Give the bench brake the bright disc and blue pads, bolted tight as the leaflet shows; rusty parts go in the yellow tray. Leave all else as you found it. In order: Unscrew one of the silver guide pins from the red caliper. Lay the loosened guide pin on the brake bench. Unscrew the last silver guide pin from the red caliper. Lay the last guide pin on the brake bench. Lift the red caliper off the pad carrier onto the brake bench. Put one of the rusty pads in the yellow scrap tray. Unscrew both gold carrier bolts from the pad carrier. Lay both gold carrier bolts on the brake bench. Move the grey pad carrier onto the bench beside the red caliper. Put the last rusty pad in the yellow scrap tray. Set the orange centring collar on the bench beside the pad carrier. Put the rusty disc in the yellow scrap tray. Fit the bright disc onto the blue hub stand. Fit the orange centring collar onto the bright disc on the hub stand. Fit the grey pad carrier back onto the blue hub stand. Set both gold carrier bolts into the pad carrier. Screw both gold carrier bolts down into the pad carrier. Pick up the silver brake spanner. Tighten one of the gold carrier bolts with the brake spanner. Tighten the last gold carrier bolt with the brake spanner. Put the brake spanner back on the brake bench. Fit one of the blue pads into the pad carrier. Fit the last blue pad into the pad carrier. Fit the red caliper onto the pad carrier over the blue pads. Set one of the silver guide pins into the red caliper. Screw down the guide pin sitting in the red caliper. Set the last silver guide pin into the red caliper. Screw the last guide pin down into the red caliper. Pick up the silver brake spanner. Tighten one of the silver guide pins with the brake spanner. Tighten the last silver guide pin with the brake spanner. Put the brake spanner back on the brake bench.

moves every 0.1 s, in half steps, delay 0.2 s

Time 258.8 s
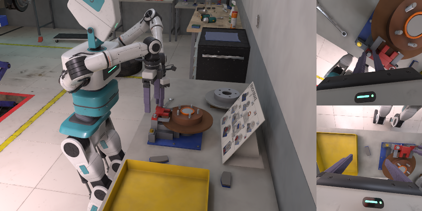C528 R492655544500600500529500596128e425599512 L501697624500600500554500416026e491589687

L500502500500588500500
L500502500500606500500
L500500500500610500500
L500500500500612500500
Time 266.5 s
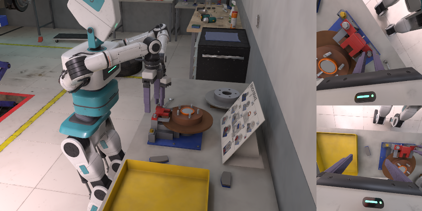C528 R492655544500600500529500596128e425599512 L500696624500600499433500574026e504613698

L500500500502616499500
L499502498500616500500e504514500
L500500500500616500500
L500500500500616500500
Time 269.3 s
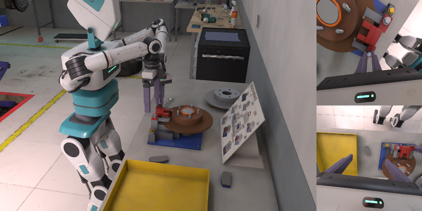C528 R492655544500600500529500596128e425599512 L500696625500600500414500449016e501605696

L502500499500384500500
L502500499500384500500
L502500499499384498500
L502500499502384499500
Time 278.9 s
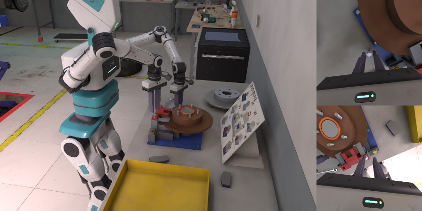C528 R494686588500600500429500430028e445586543 L530718648500600500442500418028e503619711

R501506506502516499500
hold
hold
hold
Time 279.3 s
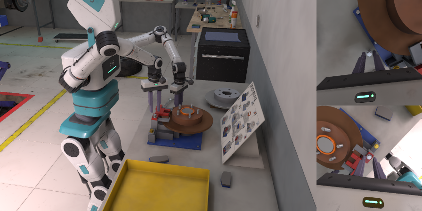C528 R494690593500600500405500468028e447586546 L530718648500600500442500418028e503619711

R499510503 L500480500
R499522503 L498460501500504500506
R498532501 L495458503500528500500
R498536501 L492466502500554500512
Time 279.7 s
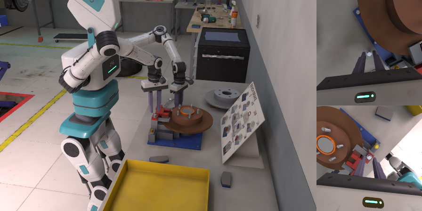C528 R494690593500600500405500468028e447586547 L529717648500600500442500418028e502618711

R501524502 L490474503500572500500e493488508
R500508500500500500472 L489478506501578502515e494492510
L487480505501580502500
L487482505500582500506
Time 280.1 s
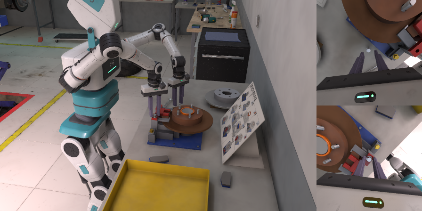C528 R494697593500600500405500468028e450588548 L528708649500600500418500443040e500615714

L489482504500582500500
L489482504500582500506
L489482504500580500500e494496510
L488482507500580500507
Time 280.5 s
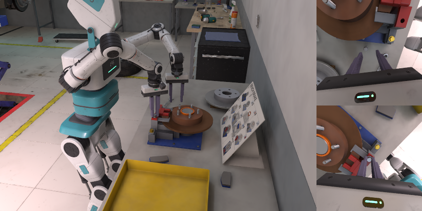C528 R494697593500600500405500468015e450588548 L525704650500600500400500501052e499616717

L487480505500582500500
L489480504500582500506
L487480505501582502500
L487480505501580502506e495496507
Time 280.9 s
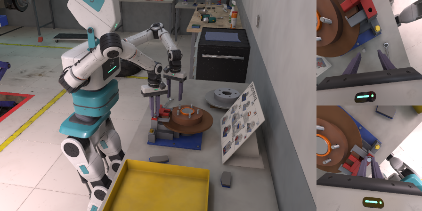C528 R494697593500600500405500468015e450588548 L523700651500600499419501559065e498616720

L489482504500580500500e495496507
L489480504502582499507e496500509
L487482505502582499500e496500509
L489482506500576500500e495498507
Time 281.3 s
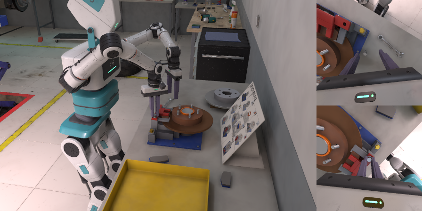C528 R494697593500600500405500468015e450588548 L520695652500600499468500595077e497616723

L495488503500546500500
L498496501500516500500
hold
hold
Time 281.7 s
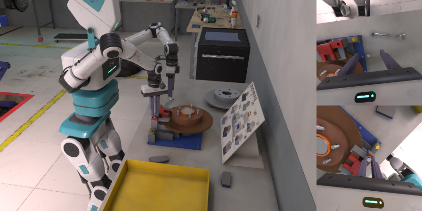C528 R494697593500600500405500468015e450588548 L518692653500600500518500598084e496616724

R500500500500452500500
R500500500500402500500
R500500500500384500500
R500500500500384500500
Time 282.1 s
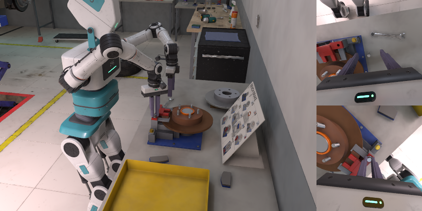C528 R494697593500600500407500464015e451589546 L518692653500600500520500598084e496616724

R500500500500384500500
R501500502500384500500e509528479
R501500502500384500500
R501500502500384500500
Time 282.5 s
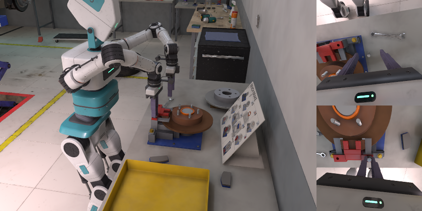C528 R494697593500600500467500406015e453597539 L518692653500600500519500598084e496616724

R501500502500382500500
R501500502500382500500e507526487
R501500502500384500500
R499500503500384500500 L500500500
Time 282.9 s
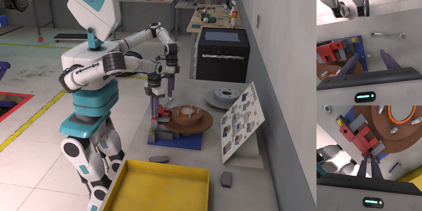C528 R494697593500600500552500414015e454604534 L518692653500600500519500598084e496616724

R499500503500384500500
R499500503500384500500e505520493
R499500503500384500500
R499500503500382500500
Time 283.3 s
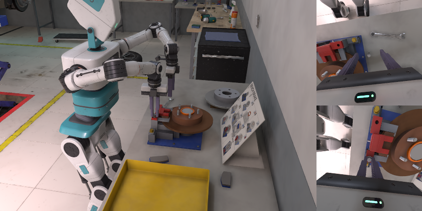C528 R494697593500600500600500496015e455609531 L518692653500600500519500598084e496616724

R499500503500382500500e504518495
R499500503500384500500
R499500503500384500500
R499500503500384500500
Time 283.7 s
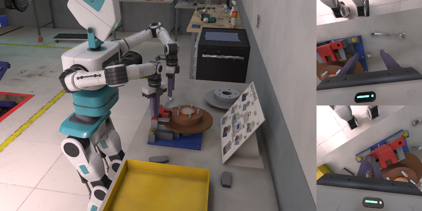C528 R494697593500600500567499575015e456614530 L518692653500600500519500598084e496616724

R499500503500384500500e504514498
R498500501500390500500
R498500501500432500500
R498500501500476500500
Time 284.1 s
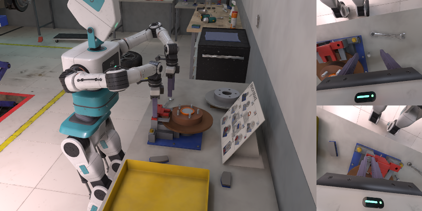C528 R494697593500600501486499599015e457618528 L518692653500600500519500598084e496616724

hold
hold
R498500501500500500510
hold
